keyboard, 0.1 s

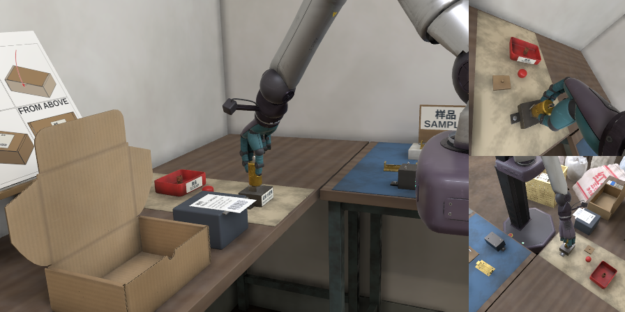R 27 346 1205, -1 100 0, -37 0 93, 24, tips 13 24 124, 24 62 126, 6 64 125, -10 43 56, -22 42 51. Base. Camera 431, -1 25 97, 100 6 0

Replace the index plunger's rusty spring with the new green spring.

> w1 e11 x15
